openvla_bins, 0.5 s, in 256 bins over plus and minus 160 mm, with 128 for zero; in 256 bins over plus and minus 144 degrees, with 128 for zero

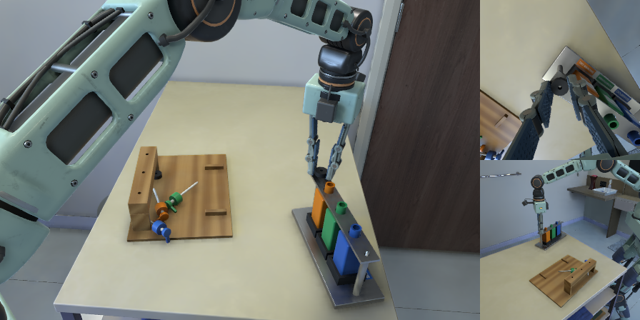R 167 12 833, -2 82 57, 89 27 -36, 25. Base. Camera 623, 2 -82 -57

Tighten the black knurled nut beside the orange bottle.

128 128 128 128 120 122 75 128 128 128
